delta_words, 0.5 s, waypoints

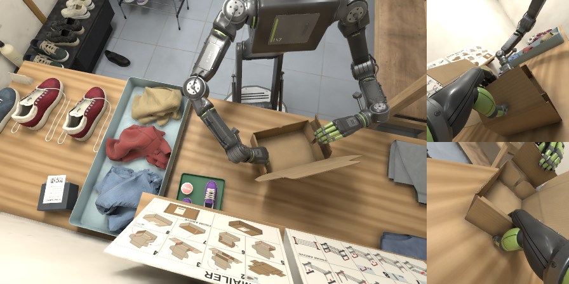R 182 1061 310, 2 100 -1, 97 -1 23, 4, tips 15 42 123, 21 61 124, 4 61 125, -12 62 121, -27 62 109. L 440 937 375, -59 78 -21, 74 62 26, 57, tips 15 -13 124, 21 -84 126, 4 -84 125, -12 -85 122, -28 -87 109. Base. Camera 1078, -1 94 34, 100 1 0

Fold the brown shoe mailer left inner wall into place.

R left 2 down 7 away 1 tipleft 1 close 4t504525488i500487495m500494497r500498500l500500500 L right 21 up 39 away 5 tipaway 0 open 3t501502501i500500500m500500500r500500500l500500500 B500500500
